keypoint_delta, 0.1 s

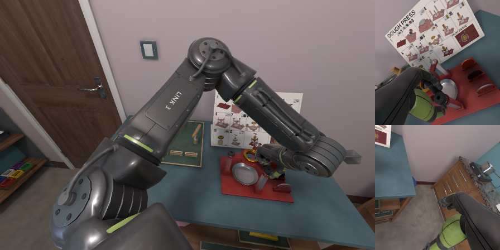R 496 323 -61, 0 100 0, 78 0 63, 96, tips 15 -12 123, 21 106 124, 4 106 125, -13 107 122, -28 104 102. L 277 420 291, 1 100 0, -2 0 -100, 30, tips 15 -24 125, 24 -70 126, 6 -69 125, -10 -40 66, -22 -39 60. Base. Head 51 38. Camera 574, 0 62 79, 100 0 0

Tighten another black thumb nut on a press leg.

R500500500 L502501499519500510475500490t500500500i500500500m500500500r500500500l500500500 B500500500
